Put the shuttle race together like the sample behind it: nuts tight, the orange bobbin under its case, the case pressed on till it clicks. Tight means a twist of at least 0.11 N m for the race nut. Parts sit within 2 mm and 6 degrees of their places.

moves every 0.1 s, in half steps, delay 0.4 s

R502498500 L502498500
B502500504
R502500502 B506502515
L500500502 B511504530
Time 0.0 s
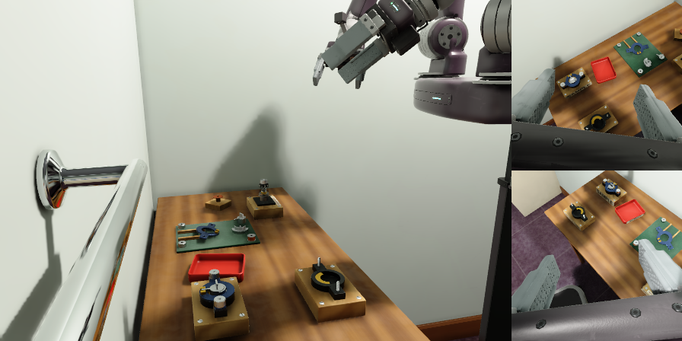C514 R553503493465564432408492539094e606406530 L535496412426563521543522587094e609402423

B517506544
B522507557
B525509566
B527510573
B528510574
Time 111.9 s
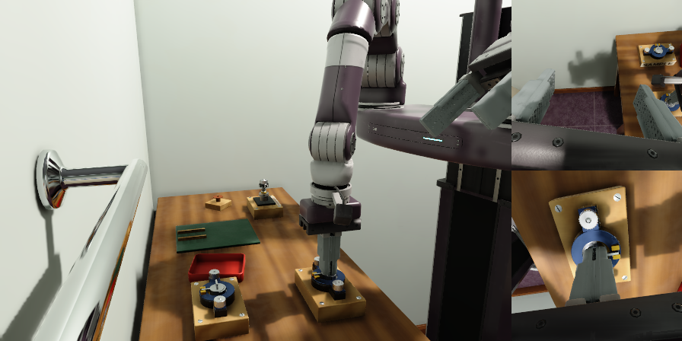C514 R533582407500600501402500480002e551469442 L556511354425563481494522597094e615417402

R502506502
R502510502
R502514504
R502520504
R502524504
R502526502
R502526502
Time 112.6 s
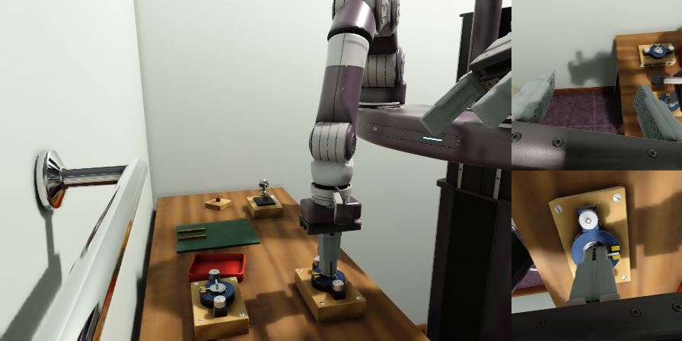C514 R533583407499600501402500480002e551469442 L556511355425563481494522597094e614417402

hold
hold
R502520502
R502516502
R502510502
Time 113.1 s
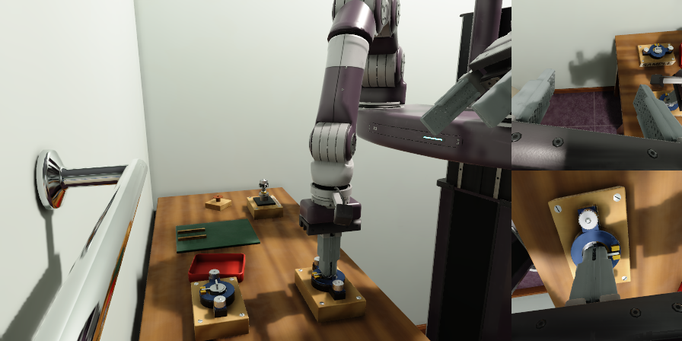C514 R533583407499600500402499480002e551470442 L556511355425563481494522597094e614417402

R500504502500498500511
hold
hold
hold
R502498502
R502488502
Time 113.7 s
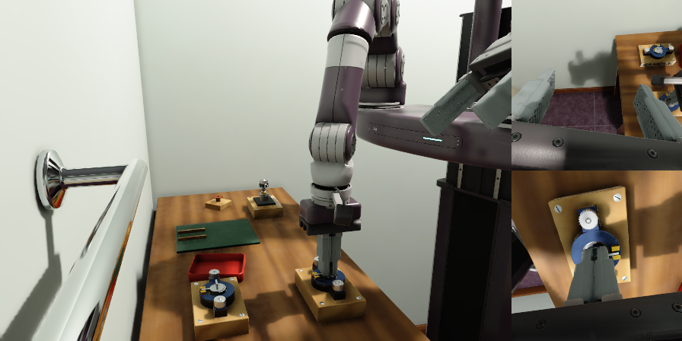C514 R533583408500600501402500479013e551469442 L556511355425563481494522597094e615417402

R500472500498502502506
R496444496486502507500
R496424492471500513520
R493422486457500520500
R489428481449500526506e531446563 Le500500496
R491442484459500522500e531474561 Le498500496
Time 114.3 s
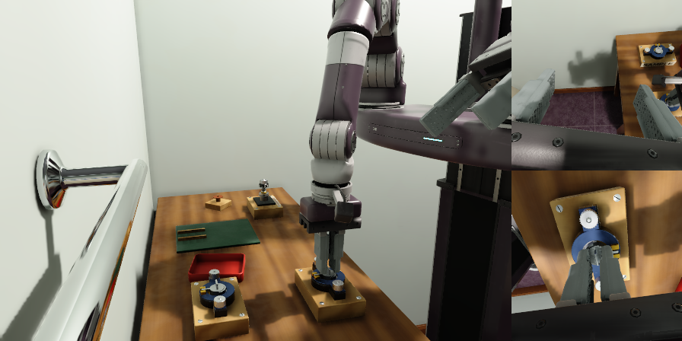C514 R533581407499600500402499479019e552467442 L555511354425563481494522597094e615417402

R497456488475500513500e524490549 Le500500496
R498474492488500505500e513496525
Re504498508
hold
hold
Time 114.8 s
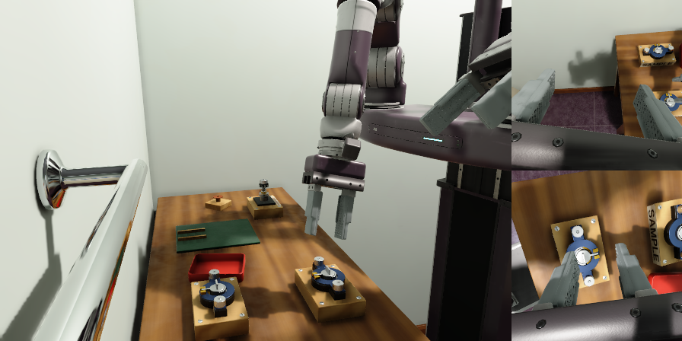C514 R531563404481592467405475484045e559452456 L556511355425563481494522597094e614417402

hold
hold
hold
hold
hold
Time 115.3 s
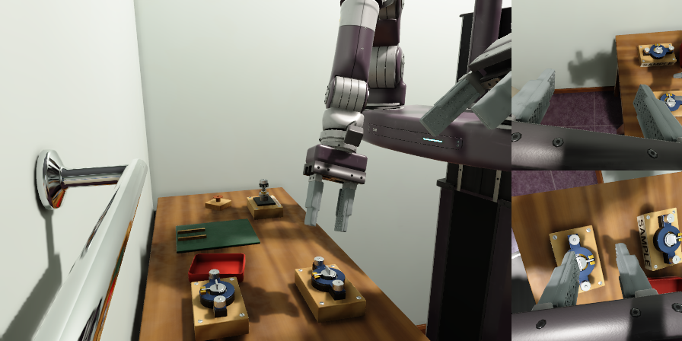C514 R530560402479590462405472486045e560452459 L556511355425563481494522597094e614417402

hold
hold
hold
hold
hold
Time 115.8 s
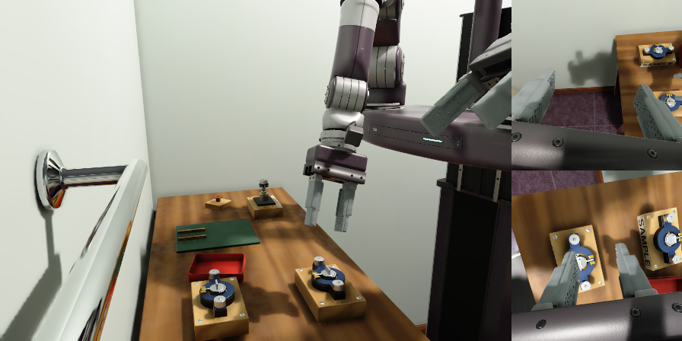C514 R530560402479590462405472485045e560452459 L556511355425563481494522597094e614417402

hold
hold
hold
hold
hold
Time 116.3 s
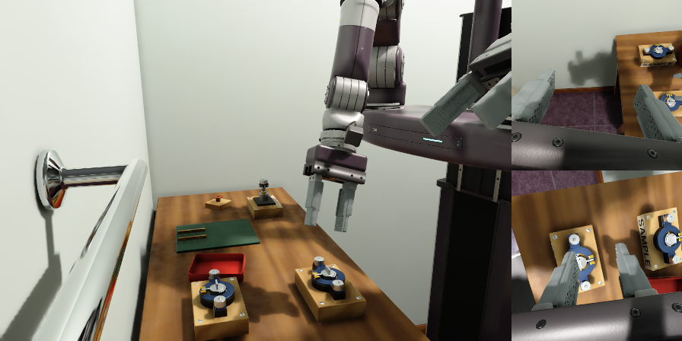C514 R530560402479590462405472485045e560452459 L556511355425563481494522597094e614417402

done
